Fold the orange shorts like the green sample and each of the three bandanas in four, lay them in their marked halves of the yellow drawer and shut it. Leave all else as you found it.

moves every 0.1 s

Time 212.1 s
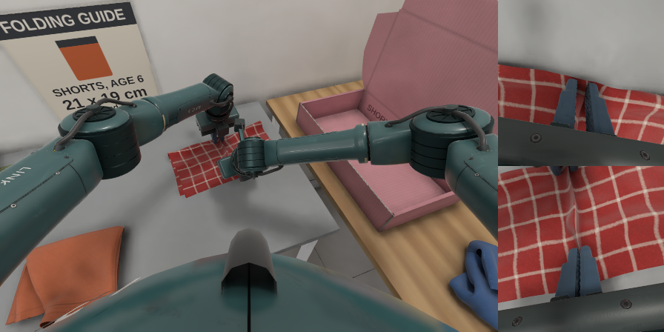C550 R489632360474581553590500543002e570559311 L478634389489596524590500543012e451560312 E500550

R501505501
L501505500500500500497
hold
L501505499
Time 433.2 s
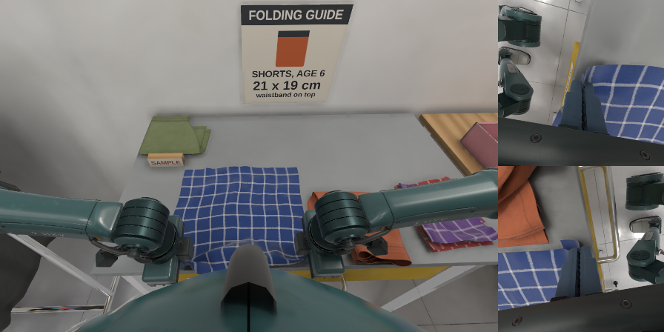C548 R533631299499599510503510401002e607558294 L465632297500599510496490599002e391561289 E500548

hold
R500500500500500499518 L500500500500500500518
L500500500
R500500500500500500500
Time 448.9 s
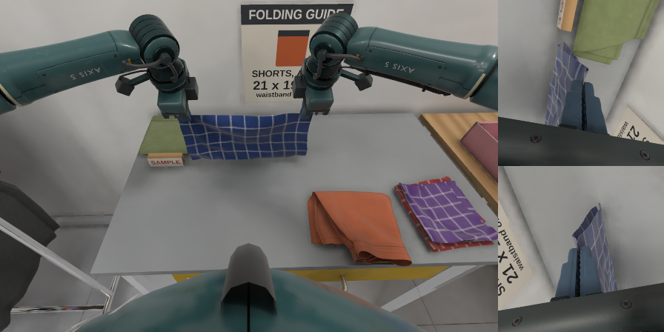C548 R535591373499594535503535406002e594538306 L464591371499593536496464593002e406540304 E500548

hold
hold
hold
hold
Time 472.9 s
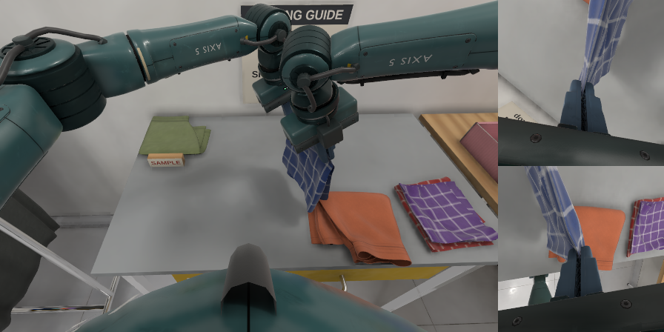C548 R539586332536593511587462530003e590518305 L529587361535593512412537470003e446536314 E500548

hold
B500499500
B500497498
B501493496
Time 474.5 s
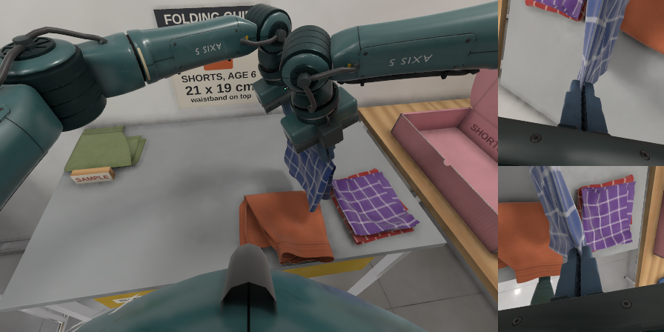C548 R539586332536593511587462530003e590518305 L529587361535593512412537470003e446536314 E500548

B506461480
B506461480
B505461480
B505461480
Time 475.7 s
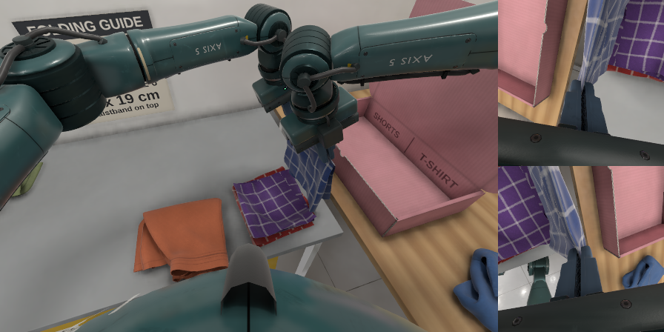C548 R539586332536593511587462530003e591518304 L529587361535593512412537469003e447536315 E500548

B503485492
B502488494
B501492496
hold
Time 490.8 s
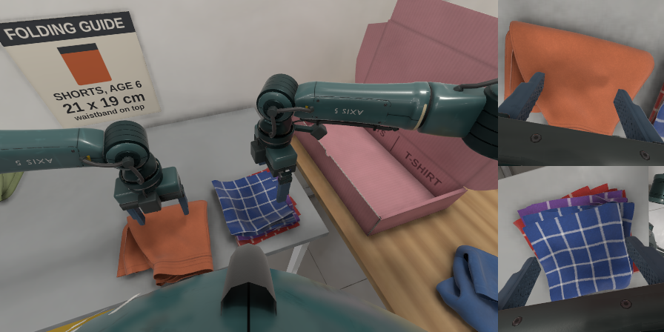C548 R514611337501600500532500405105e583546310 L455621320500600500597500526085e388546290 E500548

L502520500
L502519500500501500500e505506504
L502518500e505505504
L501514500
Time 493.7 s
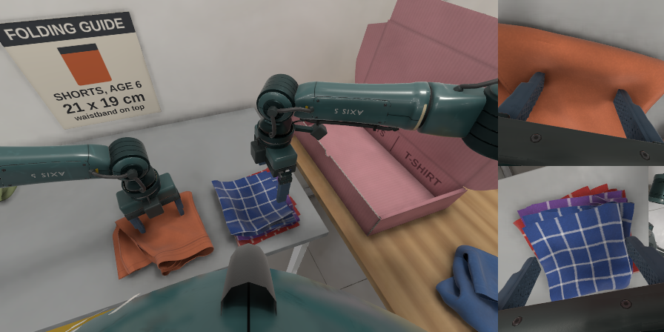C548 R514611337501600500532500405105e583546310 L448633324500600500585500552085e388551289 E500548

L482503507500483500500
L482503506500483500500
L483503505500483501500
L483503504500483501500
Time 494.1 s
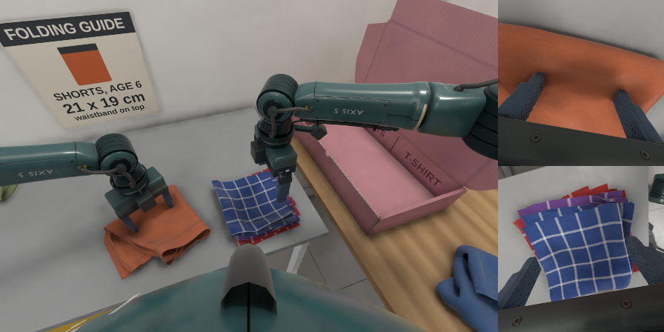C548 R514611337501600500532500405105e583546310 L442633327500600500570500571085e385550286 E500548

L483503504500483500500
L483503504500483500500
L483503504500483500500
L482503503500484501500
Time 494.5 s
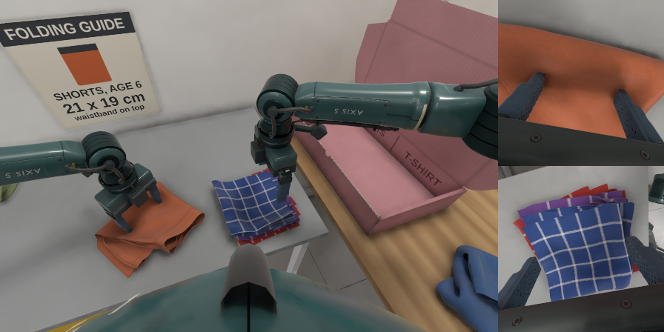C548 R514611337501600500532500405105e583546310 L436633328500600500552500586085e383550283 E500548

L482503503500484501500
L483503502500483500500
L483503501500483500500
L483503500500483500500
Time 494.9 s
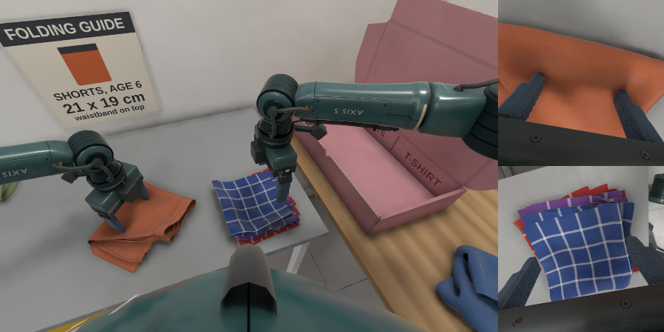C548 R514611337501600500532500405105e583546310 L430633329500600500530500595085e380550280 E500548

L484504499500483501500
L485504498500483501500
L484503496500483501500
L484503495500483500500
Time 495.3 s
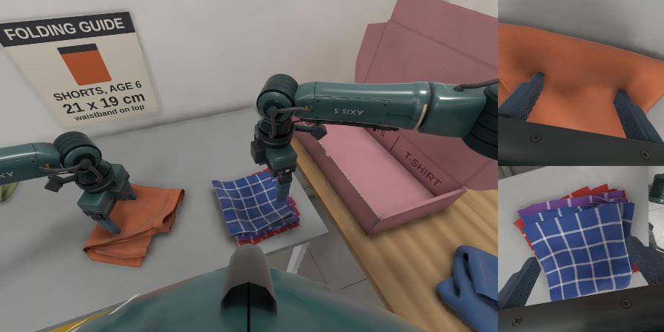C548 R514611337501600500532500405105e583546310 L425633329500600500509500600084e378550276 E500548

L485504495500484500500
L485504495499484500500
L485503494499483501500
L484503493500483501500
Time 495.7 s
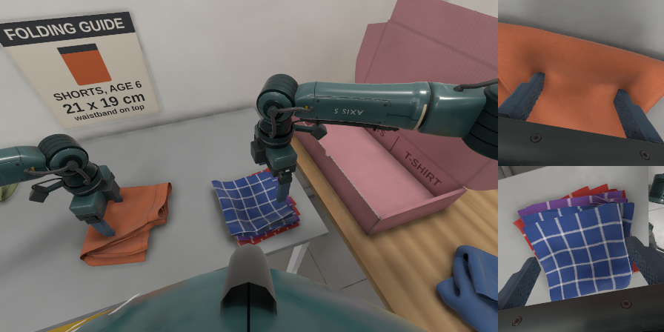C548 R514611337501600500532500405105e583546310 L419633327500600500486500599085e376549272 E500548

L485504493500483501500
L485504494499483500500
L485503494499484500500
L485503493500483501500
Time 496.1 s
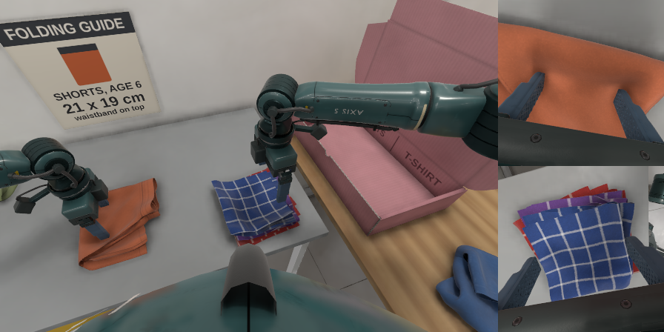C548 R514611337501600500532500405105e583546310 L413633324500600500460500592085e374549268 E500548

L485504493500483501500
L485503493500483500500
L486503493500483500500
L486504493499483500500
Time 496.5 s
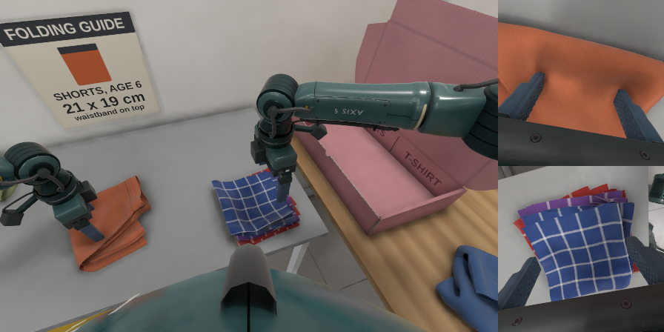C548 R514611337501600500532500405105e583546310 L408633322500600500439500579085e372548263 E500548

L486504492499484501500
L486503490499484501500
L487503488500483500500
L488504486500483500500
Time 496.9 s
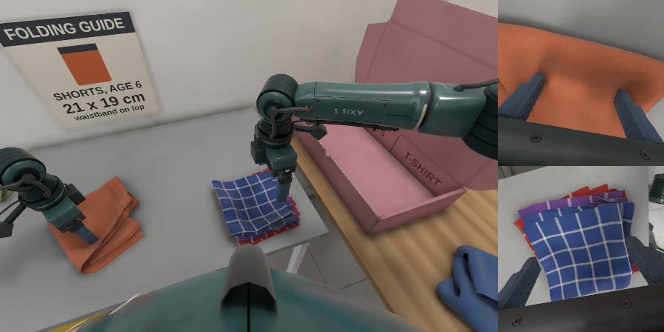C548 R514611337501600500532500405105e583546310 L403633318500600501422500563085e370547258 E500548

L489504485499483501500
L489503484499483501500
L489503483499483500500
L490504482499484500500
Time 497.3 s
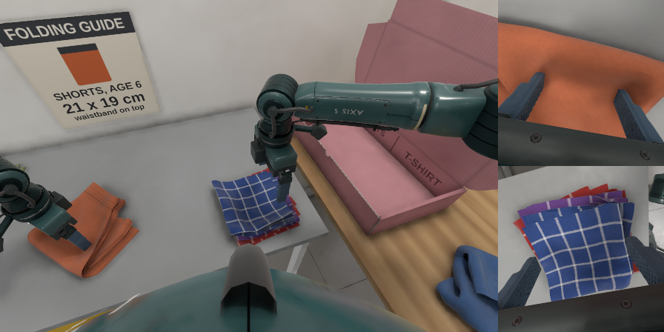C548 R514611337501600500532500405105e583546310 L399633312500600500410500543085e368545252 E500548

L491503481499484500500
L491503482499485500500
L492504484499487500500
L494503488499490501500
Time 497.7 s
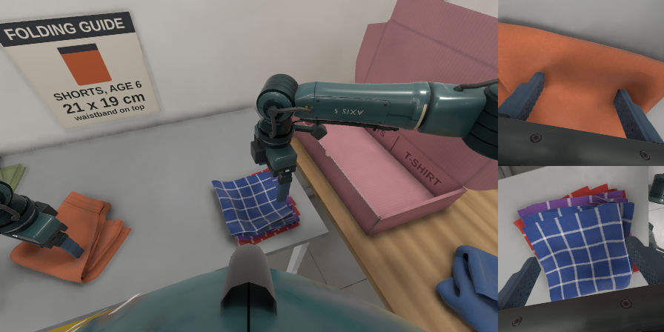C548 R514611337501600500532500405105e583546310 L397633307500600500403500526085e367543246 E500548

L496503491499494501500
hold
hold
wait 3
L498503496499498500500
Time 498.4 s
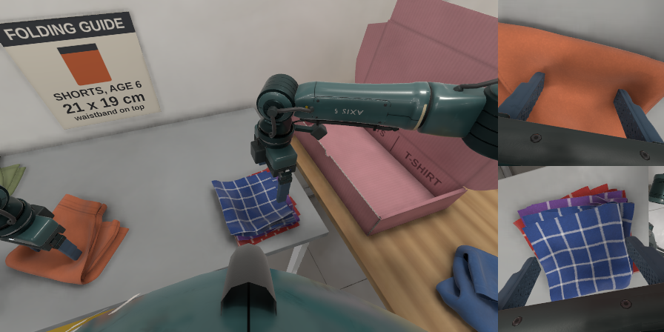C548 R514611337501600500532500405105e583546310 L396633305500600500402500521085e367543245 E500548

L497503493499496500500
L496503488500494500500
L494503484500492500500
L494503480499489500500
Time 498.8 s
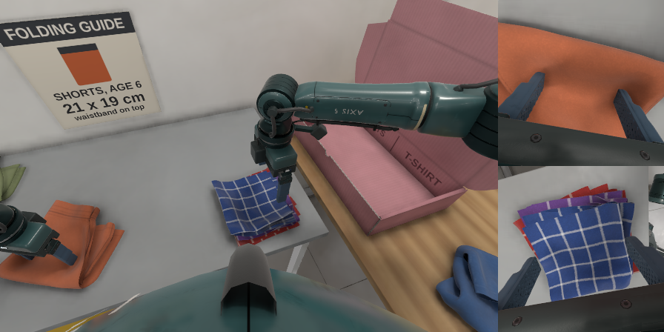C548 R514611337501600500532500405105e583546310 L394633300500600501401500511085e367541241 E500548

L494503478499488500500
L495503477499487500500
L497503477499487500500
L499503477499487500500
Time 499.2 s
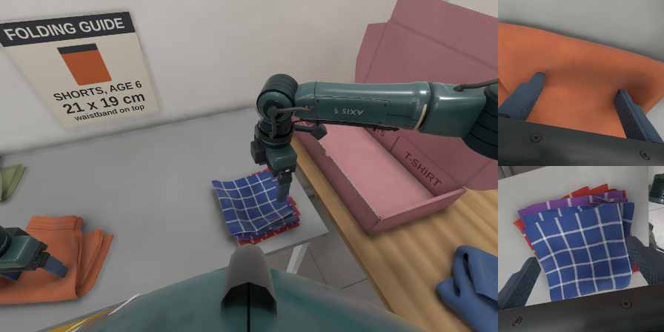C548 R514611337501600500532500405105e583546310 L393633292500600500400500493085e367538234 E500548

L500503477499487500500
L501503477499489500500
L503503478499493500500
L504503478499496500500
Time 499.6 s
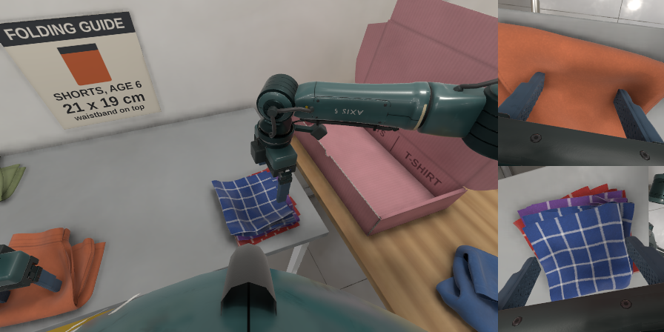C548 R514611337501600500532500405105e583546310 L394633283500600500402500479085e367535228 E500548

L505503477499497500500
L505503478499497500500
L505503480499497499500
L505503482
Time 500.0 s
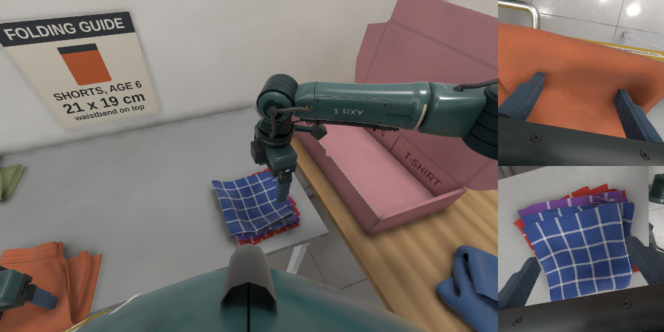C548 R514611337501600500532500405105e583546310 L396633275500600500403500476085e368532223 E500548

L504503486499498500500
L503503490
hold
hold
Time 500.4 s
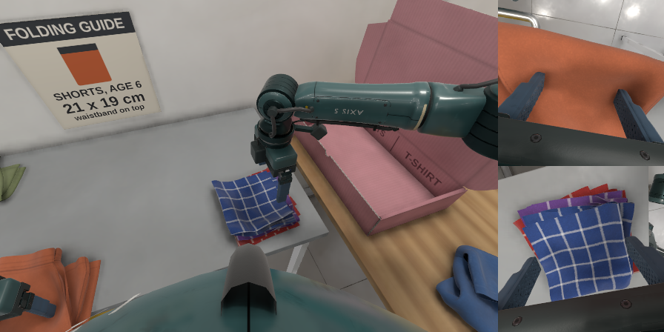C548 R514611337501600500532500405105e583546310 L397633272500600500403500474085e369530221 E500548

hold
R494501498 L500496498
R488503497 L500489498
R483505496 L500481499
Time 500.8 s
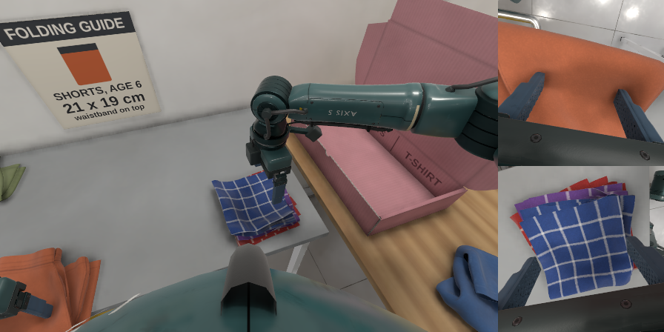C548 R511611336501600500532500405105e581546311 L397630272500600499403500474085e369529220 E500548

R481507495 L500475500500501500500
R482507495 L501474501500505500500
R485507496 L501477501500509500500
R489507497 L501481503500512500500
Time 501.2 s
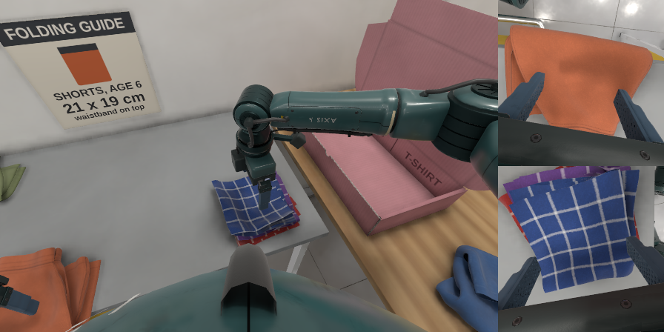C548 R504614334501600500532500405105e575548312 L397620272500600500401500483085e371526214 E500548

R491507497 L502482505500515500500
R492507498 L502484507500516499500
R493506498501500501500 L502486508500515499500e500504499
R495505499 L502490509500514500500
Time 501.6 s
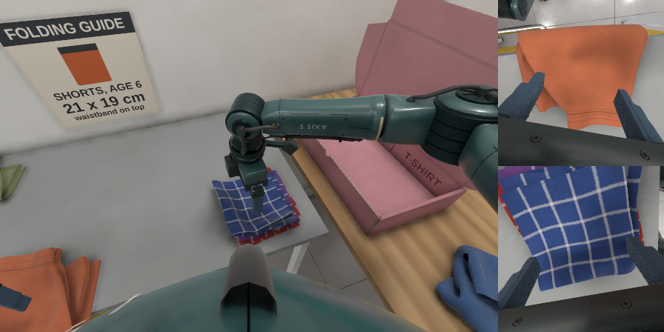C548 R501617333500600501532501405105e572550312 L398613276501600500400501506085e372525212 E500548

R497504499 L503493510500513500500
R499504500 L503497508500511500500
L502499506500508500500
R500501500
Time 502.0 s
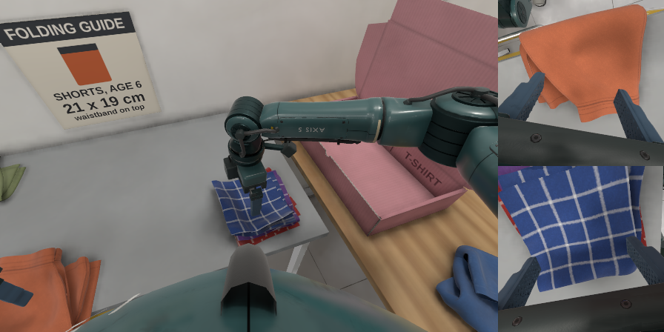C548 R500618333500600501532501405105e571550312 L399612278500600499402501520085e371527215 E500548

L500500501
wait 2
R500503500
R500507500
R501511500499500500500
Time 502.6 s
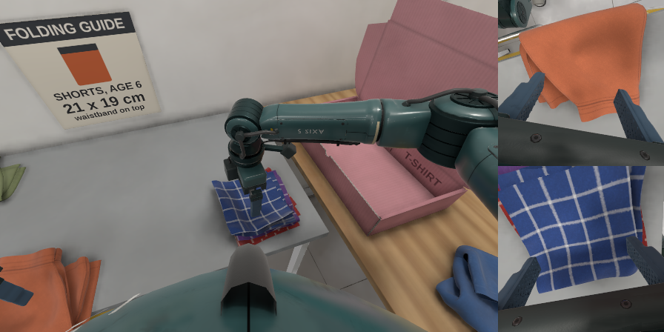C548 R500620333500600501532501405105e571551312 L399612279501600500402501520085e371527215 E500548

R502514500
R502516501
R502517501
R502517500
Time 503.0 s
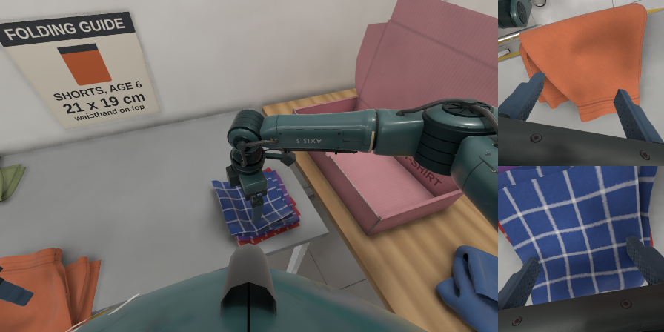C548 R501626334500600500532500405105e571555312 L399612279501600500402501520085e371527215 E500548

R502516500
R501512500
R501508500
R500504501
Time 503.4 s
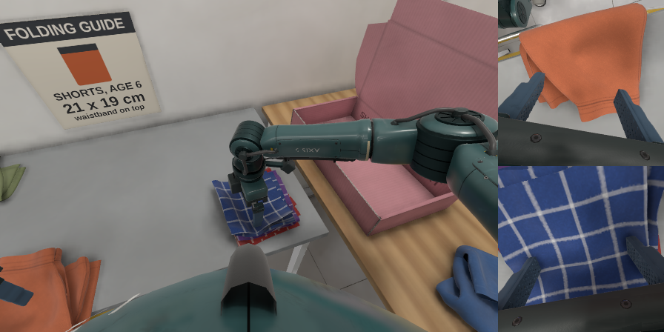C548 R501632333500600500532500405105e570557311 L399612279501600500402501520085e371527215 E500548

hold
R500500500
hold
hold
R500501500
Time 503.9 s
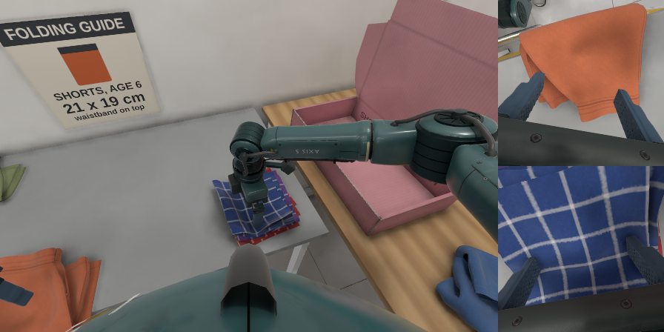C548 R501632334500600500532500405105e570557311 L399612279501600500402501520085e371527215 E500548

R500503500
R500504500
R500504500
R501504500
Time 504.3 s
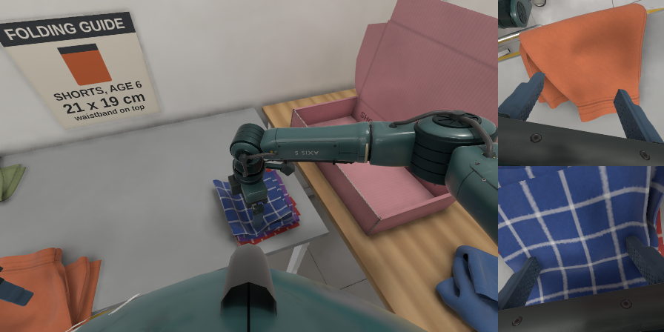C548 R501633334499600500532500405105e570558311 L399612279501600500402501520085e371527215 E500548

hold
R501503500
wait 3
R501504500
hold
hold
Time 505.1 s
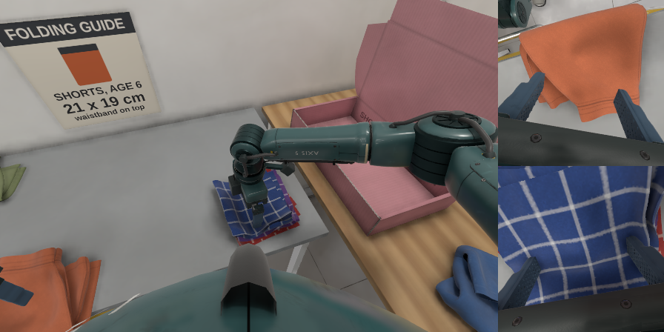C548 R501633334499600500532500405105e570558311 L399612279501600500402501520085e371527216 E500548

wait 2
R500503500
R497503499499497499500
R492504499499494499500
R486503498500491499500
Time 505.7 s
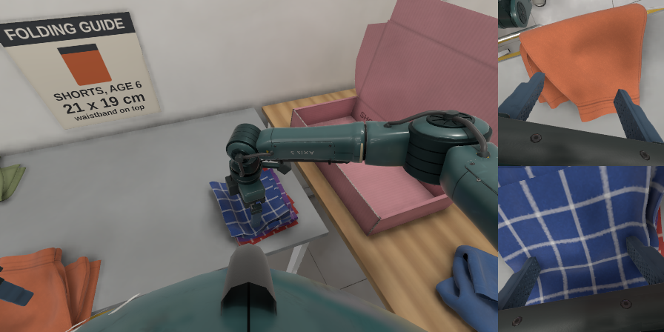C548 R500633334500600500535500406105e568558311 L399612279500600500402501520085e370527215 E500548

R481503496500488500500
R479504495499486500500
R478504494499484500500
R479503493499484499500
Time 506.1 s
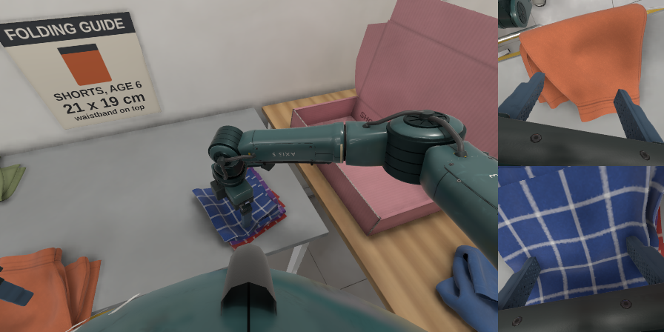C548 R491633332500600500555500416105e561558312 L399612279500600500402501520085e370527216 E500548

R480503493499484499500
R481503492499484500500
R482503491499484500500
R483504490499483500500
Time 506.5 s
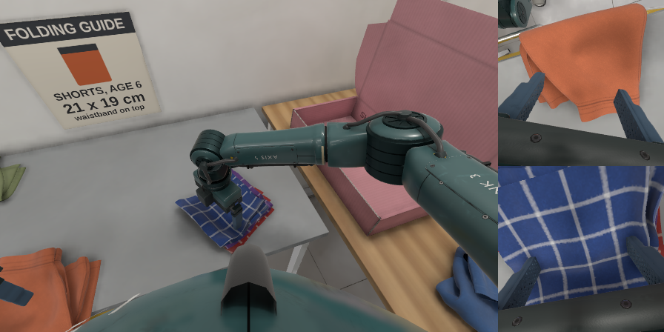C548 R484633330501600501570500429105e554558312 L399612279500600500402501520085e370527215 E500548

R484503489499483500500
R485503489499484499500
R486503488499484499500
R487503488498484499500
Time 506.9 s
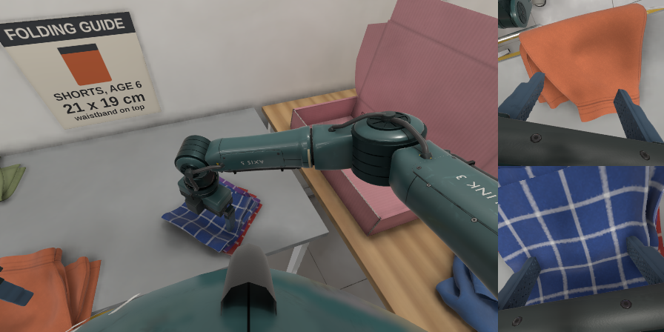C548 R477633325500600501586500449104e549558311 L399612279500600500402501520085e371527215 E500548

R488503487498484499500
R489503487499483499500
R490504487499483500500
R491504487499484499500
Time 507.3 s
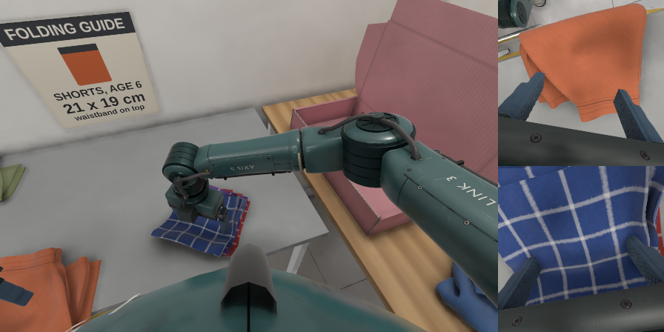C548 R473633321500600500595500468104e545558310 L399612279500600500402501520085e371527215 E500548

R491503487499484499500
R491503486499483499500
R493503485499483499500
R494503484499484498500
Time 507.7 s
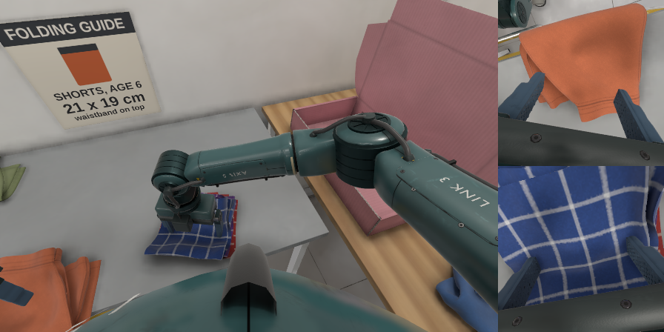C548 R469633315500600500600500493104e542558310 L399612279500600500402501520085e370527215 E500548

R495503484499484498500
R497503483499483499500
R498503482499484499500
R500503481499486498500
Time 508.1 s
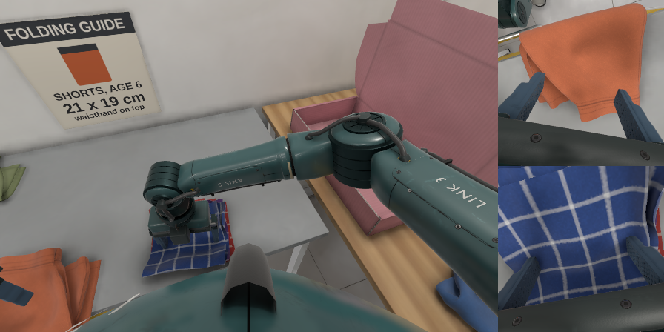C548 R468633309499600500599501515104e540558310 L399612279500600500402501520085e370527215 E500548

R501503480499488498500
R503503480500489499500
R504503479500491499500
R504503483499493498500
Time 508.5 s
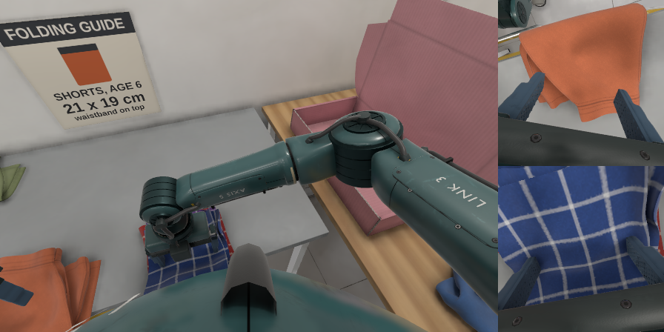C548 R468633301499600500596501528104e541557310 L399612279500600500402501520085e370527215 E500548

R503503487499495498500
hold
R502503496
hold
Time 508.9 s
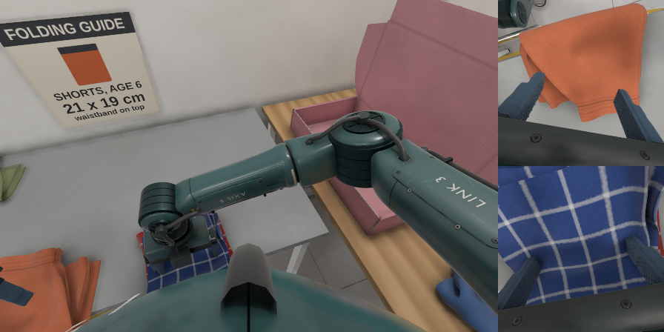C548 R469633299499600499595501531104e541557310 L399612279500600500402501520085e371527215 E500548

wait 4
R502503498
R503503497
R503503496
R503503496
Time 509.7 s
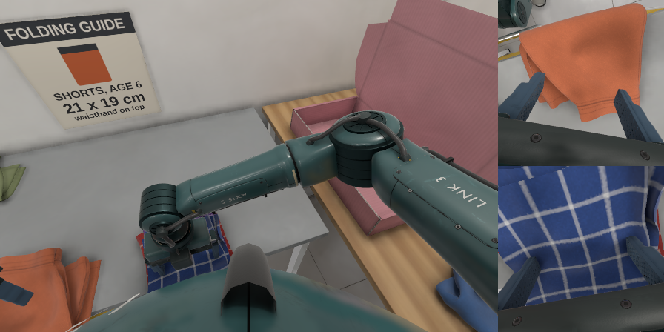C548 R469633298499600499595501531105e541557310 L399612279501600500402501520085e371527215 E500548

R503503497
hold
hold
hold
R502497499500499498494 L501499501500503500494
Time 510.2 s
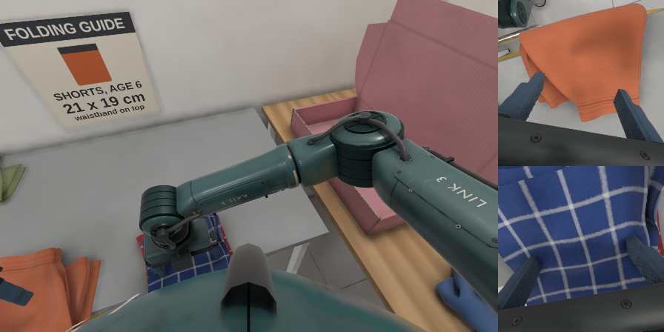C548 R469633297499600499595501531105e541557310 L399612279501600500402501520085e371527215 E500548

R502490499 L503498503500507500500
R500480499500500499494 L506496505500511500494
R499474499500501500494 L508496506500514501494
R500474500500502500500 L510496506500516501494
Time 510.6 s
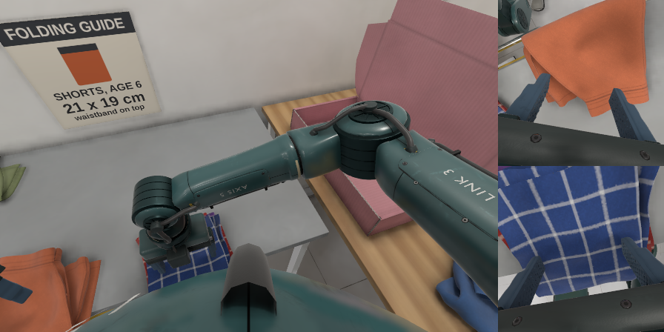C548 R470625297500600500595500531093e541553311 L401610280500600500406500534073e370528218 E500548

R501478500500504500494 L511497507500517500494
R503482501500509500500 L512498508500518500494
R505486502500514500494 L513499508500518500494
R508488504500516499500 L514499508500518500494
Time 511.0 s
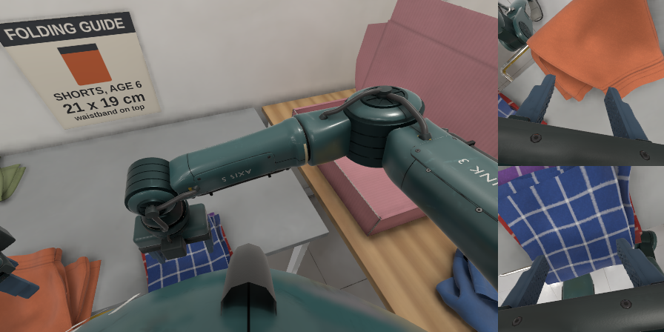C548 R471617297500600499598500519081e543549312 L406609284500600500418500557061e368530223 E500548

R511488505501516499494 L514499508500518500494
R514489506501516500500 L515499508500518500494
R517490507500516500494 L515499508500517500494
R520491509500516500500 L516499508500517500494
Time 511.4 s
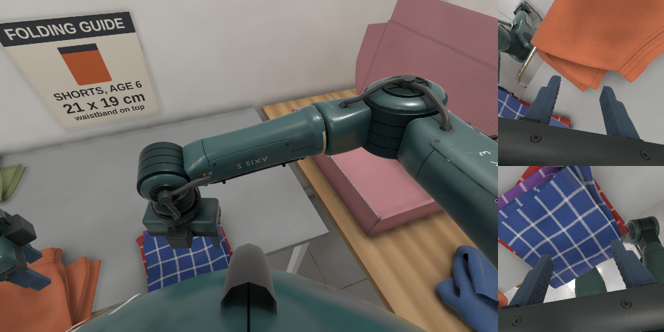C548 R477613300501600500600499495068e549546313 L413609287500600500436500577049e367534230 E500548

R523492510500516500494 L516499508500518500494
R525494511500516500500 L517499509500518500494
R527495512500516500494 L518500509500518500494
R527496512500515500500 L518500509500517500494
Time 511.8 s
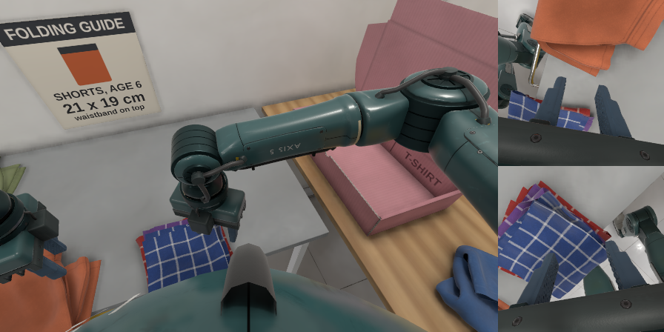C548 R487610304501600500596499472056e561545314 L420609291500600500459500591037e367539239 E500548

R526497512500513500494 L516500507500515500494
R522498510500510500500 L513500506500512500494
R516499507500507499500 L509500504500508500500
R508500504500504499500 L504500502500504500500
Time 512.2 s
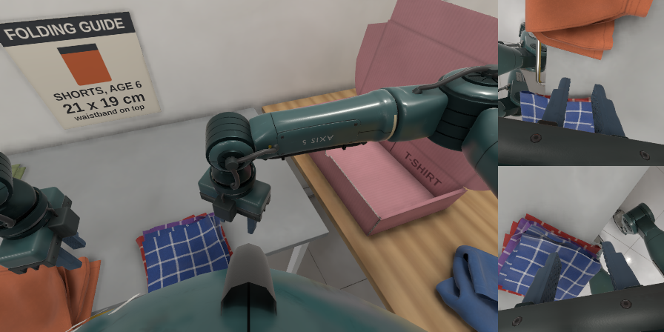C548 R496609309501600500590499457050e570544313 L426609293500600500476500597027e367542246 E500548

hold
L500500500
hold
B499500500
B490500500
